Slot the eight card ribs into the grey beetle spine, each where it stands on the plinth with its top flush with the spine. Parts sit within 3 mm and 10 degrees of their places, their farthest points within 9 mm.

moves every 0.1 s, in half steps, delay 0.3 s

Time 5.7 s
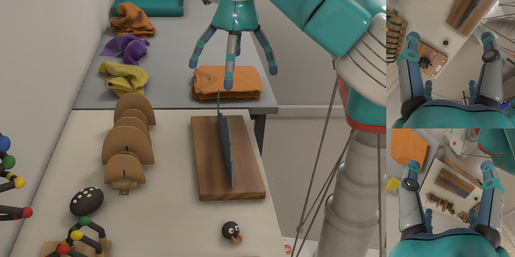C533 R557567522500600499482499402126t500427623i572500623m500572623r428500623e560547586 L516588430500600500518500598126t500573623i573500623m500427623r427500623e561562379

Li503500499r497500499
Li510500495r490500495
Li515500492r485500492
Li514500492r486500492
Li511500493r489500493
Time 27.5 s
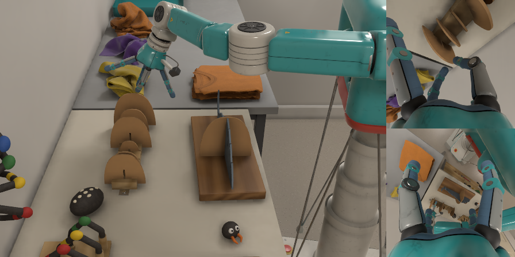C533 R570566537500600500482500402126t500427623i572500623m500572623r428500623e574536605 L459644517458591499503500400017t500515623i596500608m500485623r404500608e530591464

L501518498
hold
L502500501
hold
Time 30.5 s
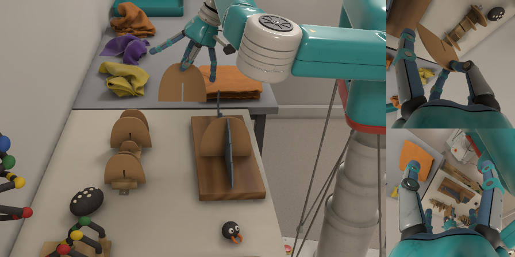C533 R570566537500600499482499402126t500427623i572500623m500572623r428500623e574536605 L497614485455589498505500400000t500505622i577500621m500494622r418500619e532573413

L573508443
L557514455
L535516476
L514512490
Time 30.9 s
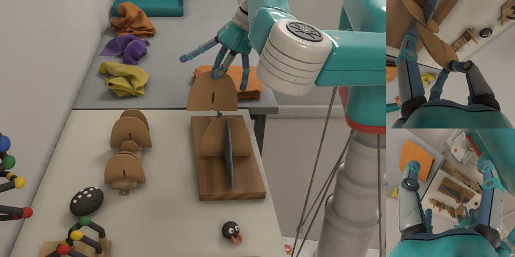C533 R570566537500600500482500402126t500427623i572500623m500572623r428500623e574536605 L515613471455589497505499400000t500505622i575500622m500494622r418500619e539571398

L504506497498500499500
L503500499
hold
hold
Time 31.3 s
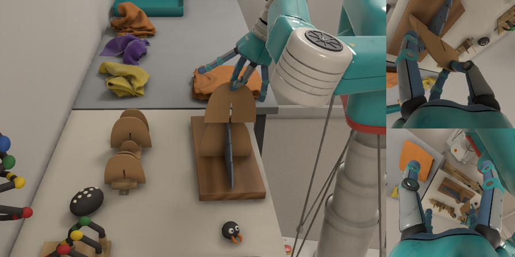C533 R570566537500600500482500402126t500427623i572500623m500572623r428500623e574536605 L521617466456590497506499400000t500505622i575500622m500494622r418500619e541572395

hold
L498504499501500498500
L498510499
L498514499
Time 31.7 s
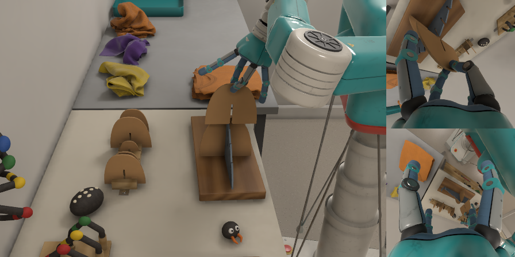C533 R570566537500600500482500402126t500427623i572500623m500572623r428500623e574536605 L522617466456590496506499400000t500505622i575500622m500494622r418500619e541572395

L500514500
L502516501
L503518499
L501526498
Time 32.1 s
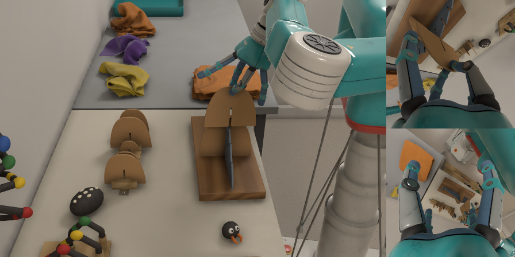C533 R570566537500600500482500402126t500427623i572500623m500572623r428500623e574536605 L521620466457590497506499400000t500505622i575500622m500494622r418500619e541574395

L501538498
L501544498
L501542498
L502536496
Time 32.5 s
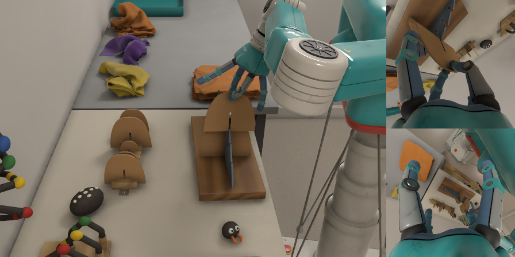C533 R570566537500600500482500402126t500427623i572500623m500572623r428500623e574536605 L521624466456590497506499400000t500505622i575500622m500494622r418500619e541578395

L502526496
L502520496
L502518496
L503516499
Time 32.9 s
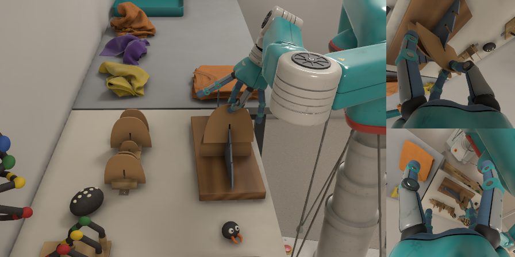C533 R570566537500600500482500402126t500427623i572500623m500572623r428500623e574536605 L521632466456590497506499400000t500505622i575500622m500494622r418500619e540582395

L502516501499498497500
L501516498
L502516496
L502512496
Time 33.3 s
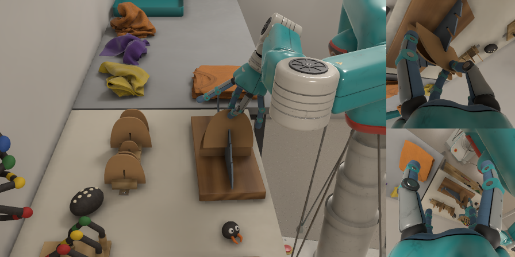C533 R570566537500600500482500402126t500427623i572500623m500572623r428500623e574536605 L521635466456590497506499400000t500505622i575500622m500494622r417500619e540584395

hold
hold
hold
hold
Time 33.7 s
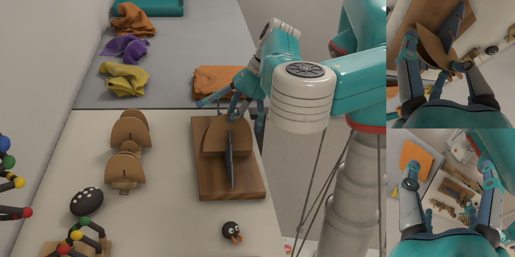C533 R570566537500600500482500402126t500427623i572500623m500572623r428500623e574536605 L521637466457590497506499400000t500505622i575500622m500494622r417500619e540585395

L503498499t500490494m500516490r499500499
L503494499t500501500m500501500r499500500
L504486497t500501500m500499500
L505478498t500502500m500498500r499500499
L506472501501502503500t500503500m500497499
L506474501t500504500i501500499
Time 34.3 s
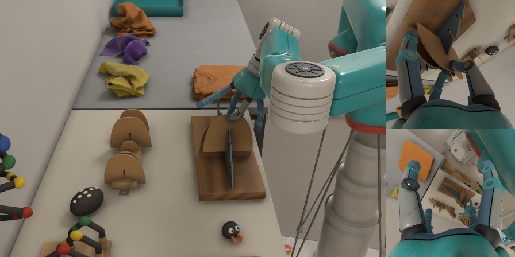C533 R570566537500600500482500402126t500427623i572500623m500572623r428500623e574536605 L521636466457590496506499400002t500507623i575500622m500492624r418500619e540584395

L504484500502500501500i503500499m500497499
Lt500503500i511500494m500498500r493500496
Li514500492m500498500r490500493
Lt500502501i515500490r490500493
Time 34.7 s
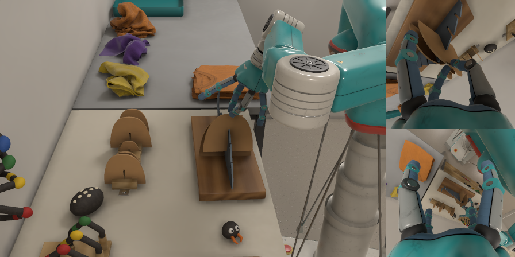C533 R570566537500600500482500402126t500427623i572500623m500572623r428500623e574536605 L522632466456590497506500400007t500510622i576500622m500489623r417500619e540582395

Lt500497501i513500490m500503501r491500492
L509498500t500496501
L518498500t500495500i505500496m500504500
L518498500t500494500m500506500
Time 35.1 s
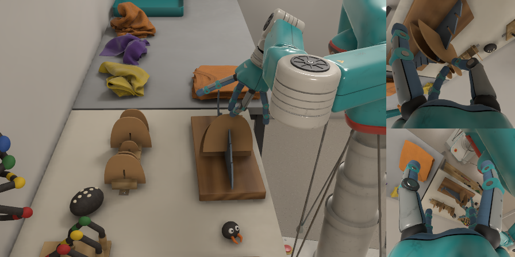C533 R570566537500600500482500402126t500427623i572500623m500572623r428500623e574536605 L522632466456590498506500400011t500512623i591500612m500488623r407500611e540582395

L513500500t500494500m500506500
L508504502m500506500
L504512500t500496498i499500501m500506497r497500497
L501522498t500496498i497500503m500506497r498500498
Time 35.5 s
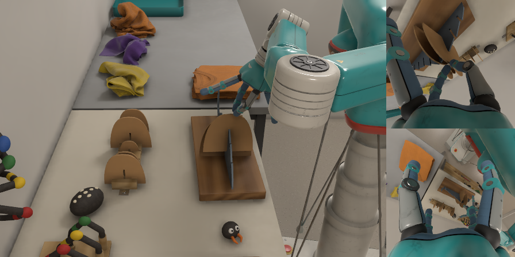C533 R570566537500600500482500402126t500427623i572500623m500572623r428500623e574536605 L525632466456590498506500400000t500505624i597500608m500493624r407500612e540582395

L501532498t500492496i496500504m500511494r499500499e499516502
L501540498t500493496r500500499e499522502
L501540498i497500503r501500500e499522502
L501532498t500494496m500509495r499500499e500520504
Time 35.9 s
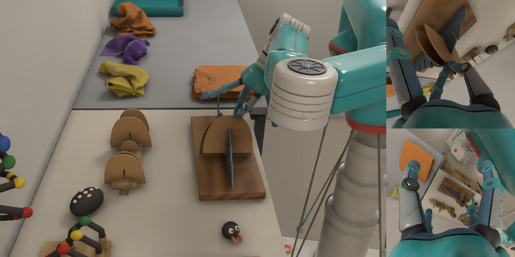C533 R570566537500600500482500402126t500427623i572500623m500572623r428500623e574536605 L525636466456590498506500400000t500503623i595500610m500495623r408500612e540584395

L501528498t500492495m500511494r498500499
L498520499t500490494i498500501m500513492r498500499
L501516498t500488493i498500502m500515490r500500499
Lt500487492i497500502m500516490r503500502
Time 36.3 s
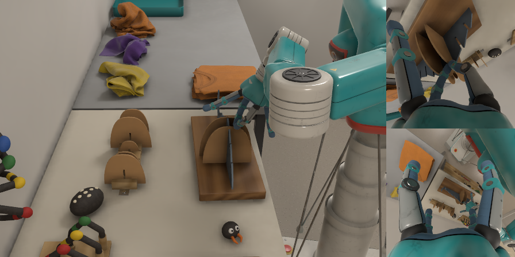C533 R570566537500600500482500402126t500427623i572500623m500572623r428500623e574536605 L525642466456590498506500400000t500504624i591500613m500496623r411500615e540588395

L502514496i498500502r503500502
Li498500502r502500501
Lt500487492i497500502
hold
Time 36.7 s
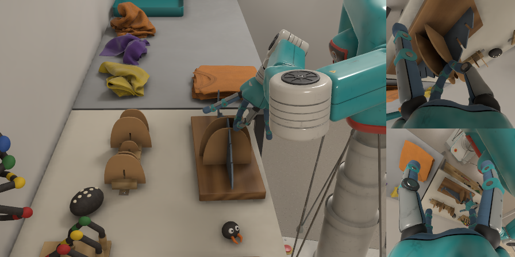C533 R570566537500600500482499402126t500427623i572500623m500572623r428500623e574536605 L525643467455589498506501400000t500504624i587500616m500496622r415500617e540588396

Lm500517490
Li498500501r497500498
hold
L500512496m500516490
L500502496t500493494i503500498m500510493r493500496
L499488497t500503498i509500494m500498498r489500492
L490464502t500510500i510500493m500490500
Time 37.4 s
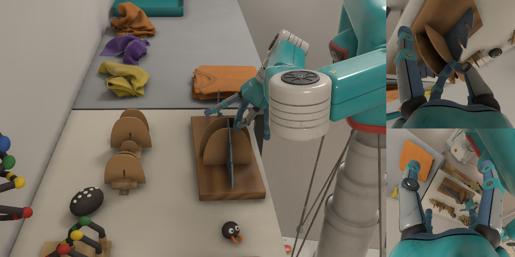C533 R570566537500600500482499402126t500427623i572500623m500572623r428500623e574536605 L525643466455589498506501400000t500504624i583500619m500496623r418500620e540588396

L478442507t500510501i508500494m500489501r494500495
L453440516t500508501i505500496r493500494
L428452526499502497500i504500497
L412470531500502496500
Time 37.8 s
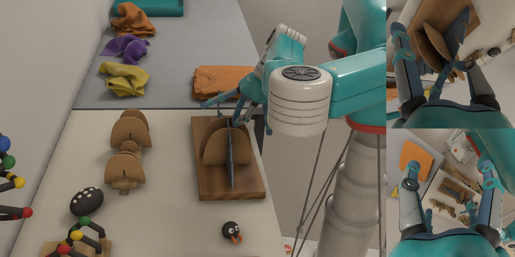C533 R570566537500600500482500402126t500427623i572500623m500572623r428500623e574536605 L523636467456590498506500400008t500511623i592500613m500490622r409500613e539584396

L405484531500502496500i503500497
L404494533500502496500i503500497
L404502533500502496500
L402510532500502496500
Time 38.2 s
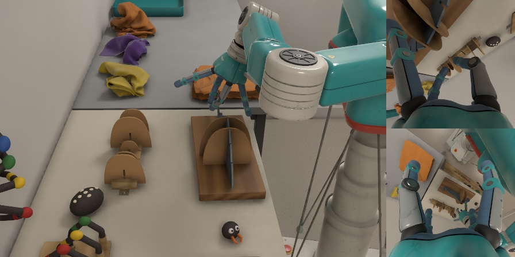C533 R570566537500600500482500402126t500427623i572500623m500572623r428500623e574536605 L505630473459591498505500400017t500515623i594500611m500485623r404500609e536582402

L405516531500502496500
L406522532502502496500
L407526531502500496500e480514569
L410534530499500497500e484516575
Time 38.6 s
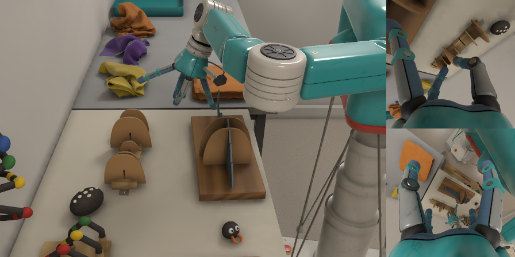C533 R570566537500600500482500402126t500427623i572500623m500572623r428500623e574536605 L484632480463593498503499400017t500515623i594500611m500485623r404500609e530584414

L415542528e484522582
L433552524500502500500
L451554515
L474552507
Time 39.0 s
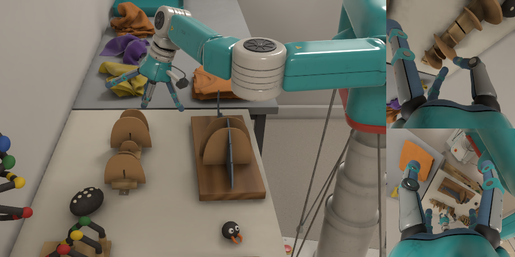C533 R570566537500600500482500402126t500427623i572500623m500572623r428500623e574536605 L464640487466594499503499400017t500515623i594500611m500485623r404500609e526588430

L492544503
L502528501
L503514499
hold
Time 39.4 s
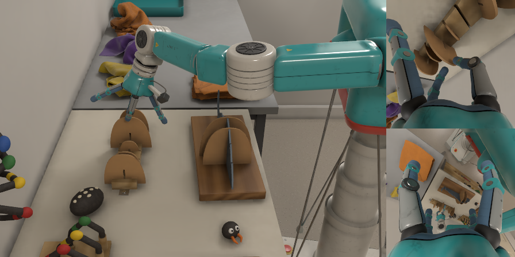C533 R570566537500600500482500402126t500427623i572500623m500572623r428500623e574536605 L457651490466594499502500400017t500515623i594500611m500485623r404500609e526595439

hold
hold
hold
hold
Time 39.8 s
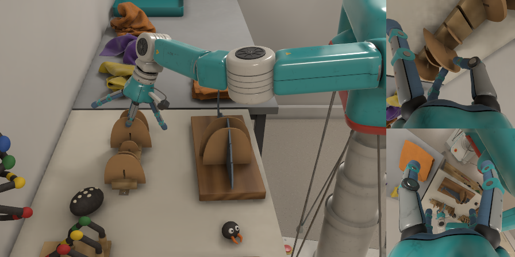C533 R570566537500600500482500402126t500427623i572500623m500572623r428500623e574536605 L457654490466594499502500400017t500515623i594500611m500485623r404500609e526596439

Lt500495500m500505500
L502496501
Lt500495500m500506500
Lt500495500m500506500
Lt500495500m500506500
L503494499t500495500m500506500
L503484499t500495500m500506499
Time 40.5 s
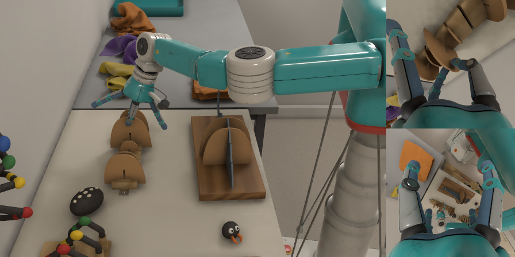C533 R570566537500600500482500402126t500427623i572500623m500572623r428500623e574536605 L457654490466594499502500400008t500510623i594500611m500489624r404500609e526596439

L503470499t500492495i502500499m500513492r502500501
L507450499t500484488i499500501m500524481r505500504
L519436499t500479483i496500503m500531472r505500504
L545428496i495500504m500529475r505500504
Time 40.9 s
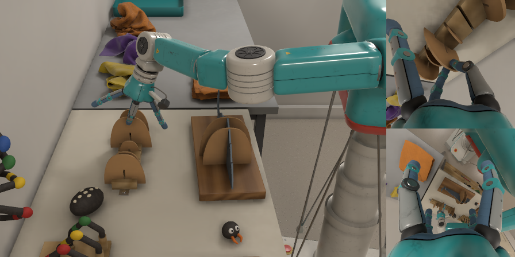C533 R570566537500600500482500402126t500427623i572500623m500572623r428500623e574536605 L457652490466594499502500400001t500507625i594500611m500492625r404500609e526594438

L570428491500498500500i495500504m500529476r505500504e505458442
L589434490i495500504r505500504
L598442490500498500500i494500504r506500504
L602450490
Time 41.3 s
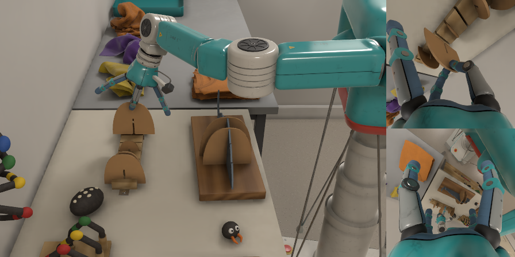C533 R570566537500600500482500402126t500427623i572500623m500572623r428500623e574536605 L464639489466594499502500400000t500505623i591500613m500494623r409500613e527587430

L602454490498498499500i497500502r506500504
L605460489498496499500i497500502r506500503
L605464489i496500502r506500503e512474468
L608470488501498498500i498500501r505500503
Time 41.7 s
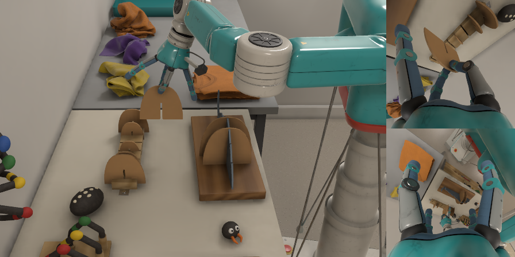C533 R570566537500600500482500402126t500427623i572500623m500572623r428500623e574535605 L484627487465594498503500400000t500505622i584500618m500494623r415500617e529581419

L605476489i499500501r505500502
L595488491i498500501r504500502
L574502491
L545510496i500500499
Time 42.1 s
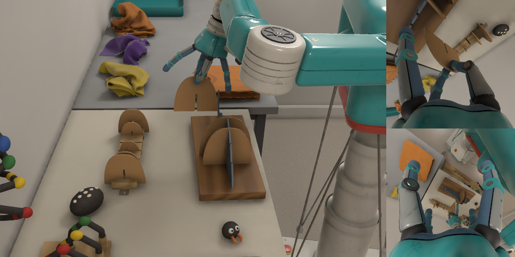C533 R570566537500600500482500402126t500427623i572500623m500572623r428500623e574536605 L507620484465594498505499400000t500505622i581500619m500495623r421500620e531576413

L519512499i499500500
L506506501i498500501
Li496500502
hold
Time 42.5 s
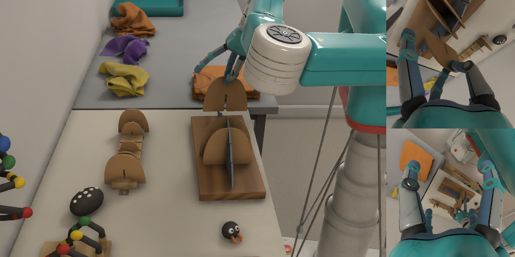C533 R570566537500600500482500402126t500427623i572500623m500572623r428500623e574536605 L520621483465594497505499400000t500505622i580500620m500495623r425500622e532577412

hold
hold
L500504500
L498512499503500499500
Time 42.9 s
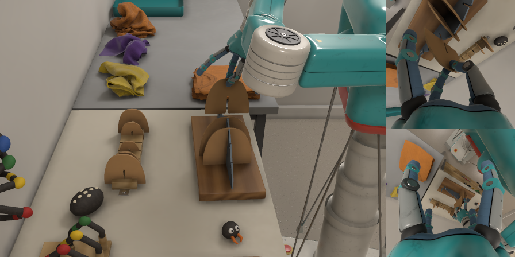C533 R570566537500600500482500402126t500427623i572500623m500572623r428500623e574536605 L520622483466594497505499400000t500505622i577500622m500494623r425500622e532577412

L498516499
L500516500
L502520501
L502526501
L503536499
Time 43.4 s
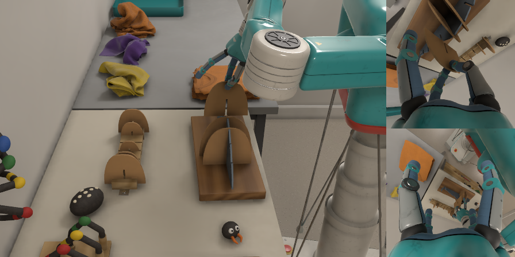C533 R570566537500600500482500402126t500427623i572500623m500572623r428500623e574536605 L520625483466594499505500400000t500505622i576500622m500495623r425500622e532579411

L502546496
L502542496500500500500
L502532496
L503522499
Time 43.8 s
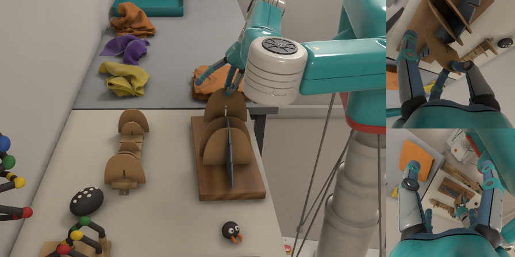C533 R570566537500600500482500402126t500427623i572500623m500572623r428500623e574536605 L520631483466594499505501400000t500505622i576500622m500494623r425500622e531583411

L503518499
L502516501
L502514501
L502514501
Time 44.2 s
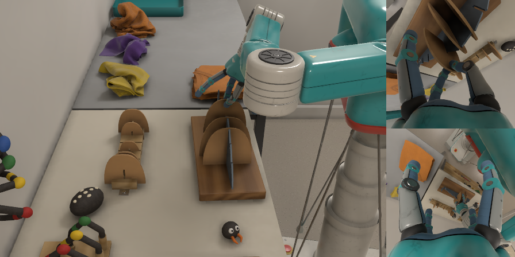C533 R570566537500600500482500402126t500427623i572500623m500572623r428500623e574536605 L520637483466594499505501400000t500505622i576500622m500494623r425500622e531587411

L501516498
L501510498
hold
hold
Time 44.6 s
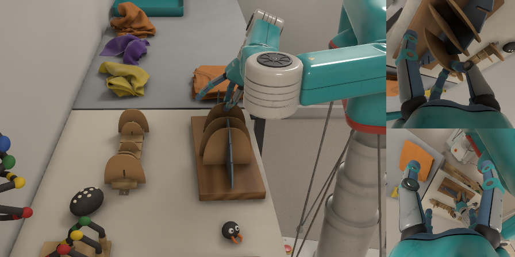C533 R570566537500600500482500402126t500427623i572500623m500572623r428500623e574536605 L520640483466594499505501400000t500505622i576500622m500494623r425500622e531588411

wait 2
L503498499t500489494m500516490
L503492499t500499500m500501500
L503484499t500502500m500499500
L504476500t500502499m500498499
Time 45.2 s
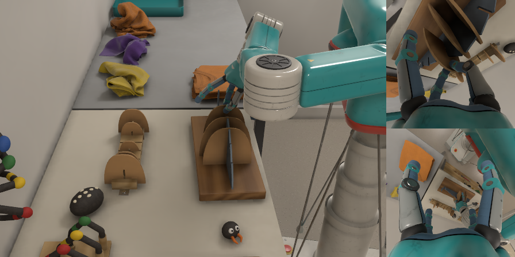C533 R570566537500600500482500402126t500427623i572500623m500572623r428500623e574536605 L520640483466594499505501400000t500505622i576500622m500494623r425500622e531588411

L506472501t500503499m500497499
L506474501t500505499i506500497m500495499r494500497
L503484499498498499500t500504500i512500493r487500493
Li514500491r486500492
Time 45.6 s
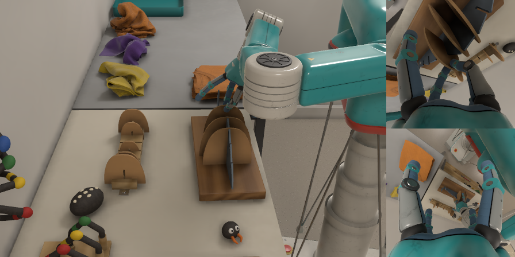C533 R570566537500600500482500402126t500427623i572500623m500572623r428500623e574536605 L520637483466594499505501400003t500508623i576500622m500492623r425500622e531586411

Lt500501501i511500493r487500492
Li510500493r490500492
L504496500t500497501i507500494m500503501r492500494
L511498501t500495500m500504500
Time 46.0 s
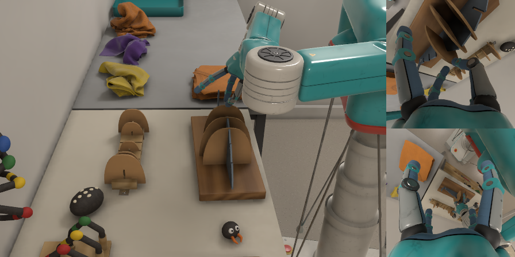C533 R570566537500600500482500402126t500427623i572500623m500572623r428500623e574536605 L520635483466594498506500400011t500512622i587500615m500487623r413500616e531585412

L515498501t500495500i502500498
L516498499t500495500m500506500
L513500500t500495500m500505500
L509504500t500495500m500505500
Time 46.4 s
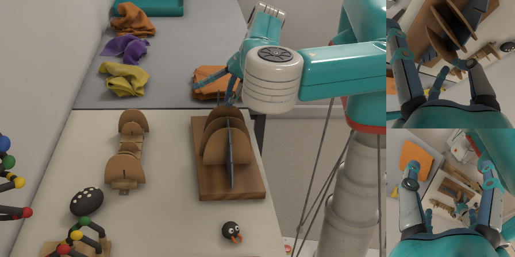C533 R570566537500600500482500402126t500427623i572500623m500572623r428500623e574536605 L522635483466594498506500400007t500509623i593500611m500489623r406500610e531585412

L504510500t500498499m500503499
L503520499t500494496i501500499m500509495r500500499
L501528498t500494497i498500502r503500503
L501534498t500494497m500510495
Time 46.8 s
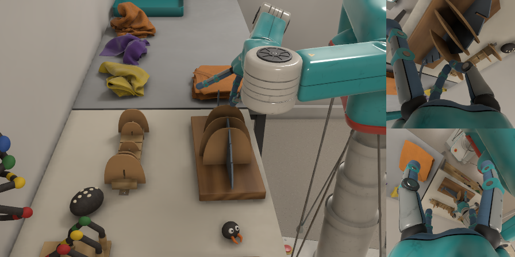C533 R570566537500600500482500402126t500427623i572500623m500572623r428500623e574536605 L524636483466594498506500400000t500505624i594500611m500493624r405500610e531586412

L500536500i498500502r502500502
L500532500500500500500
L500524500r501500501
L500516500e500504500
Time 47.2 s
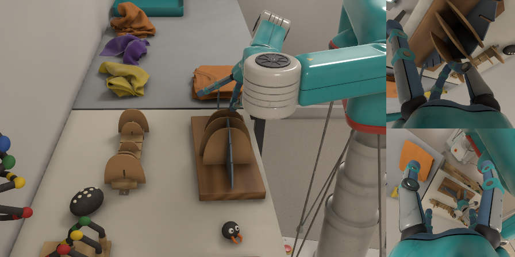C533 R570566537500600500482500402126t500427623i572500623m500572623r428500623e574536605 L524641483466594498506500400000t500502622i592500612m500494623r408500612e531590412

L501514498
hold
hold
hold
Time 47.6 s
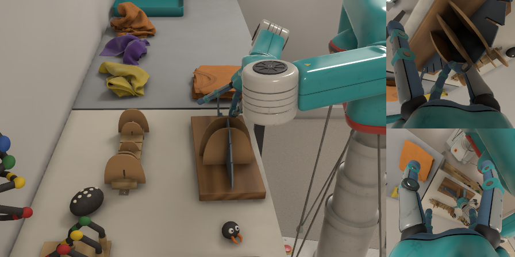C533 R570566537500600500482500402126t500427623i572500623m500572623r428500623e574536605 L524646483466594498506500400000t500502622i591500613m500494624r409500613e531591412

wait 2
L501496498t500497498m500509495
L499480497t500503500i502500498m500502497r498500498
L491454495t500510501i504500496m500494499r497500497
L482432491t500511501i505500496m500491500r495500495
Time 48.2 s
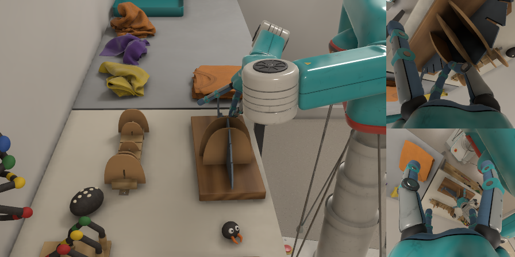C533 R570566537500600500482500402126t500427623i572500623m500572623r428500623e574536605 L524645483466594498506500400000t500503623i591500613m500494624r409500613e531591412

L459430479r493500494
L435444468500502500500t500505500
L418466459501502498500
L409484455r498500498
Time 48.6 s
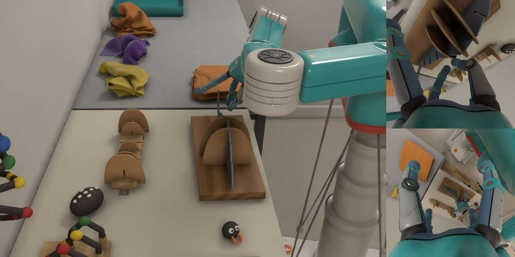C533 R570566537500600500482499402126t500427623i572500623m500572623r428500623e574536605 L519634481466594498506500400012t500513623i596500609m500488623r408500612e532584409

L405500453498502499500
L405510453498502499500
L407520454501502498500
L409524455501502498500
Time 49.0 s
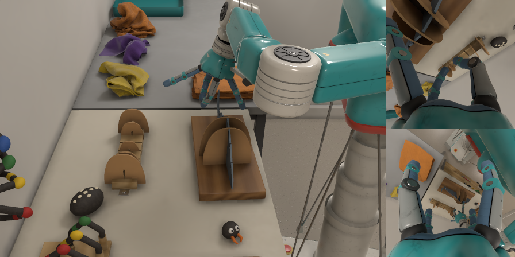C533 R570566537500600500482500402126t500427623i572500623m500572623r428500623e574536605 L500630472468595498505500400016t500515623i596500609m500485623r404500608e536582402

L410530456
L412534456500502500500
L414540457
L420546458500502500500
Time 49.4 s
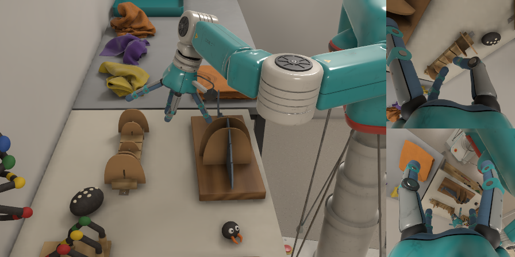C533 R570566537500600500482500402126t500427623i572500623m500572623r428500623e574536605 L480636462469595499504500400017t500515623i596500609m500485623r404500608e536585402

L433548465
L450548474e490520524
L473546486
L491540495499500502500
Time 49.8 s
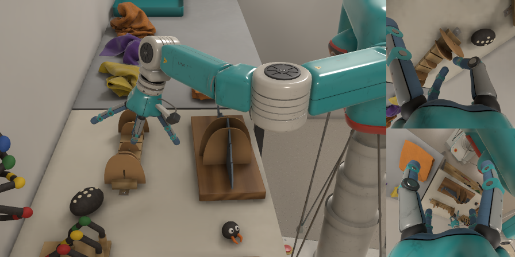C533 R570566537500600500482500402126t500427623i572500623m500572623r428500623e574536605 L462646454470595500502501400017t500515623i596500609m500485623r403500608e533591406

L500528500
L502514501
hold
L503498499
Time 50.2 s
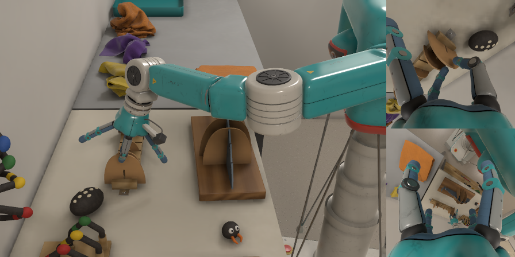C533 R570566537500600500482500402126t500427623i572500623m500572623r428500623e574536605 L458655452470595500502500400017t500515623i596500609m500485623r403500608e533595409

hold
hold
hold
L503498499t500495500m500506500
hold
